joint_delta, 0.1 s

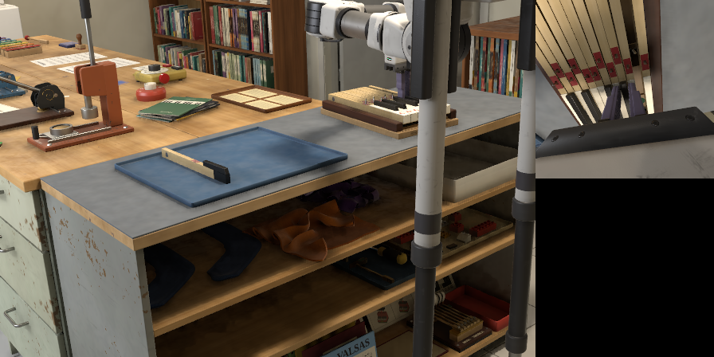R joints -1 93 97 86 86 83 102, 672 -381 76, 0 -1 -100, -11 -99 1, 15. Torso joints 640. Camera -723 1136 573, 76 -56 -34, -61 -79 -5

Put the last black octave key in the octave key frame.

R494509492506492508500509
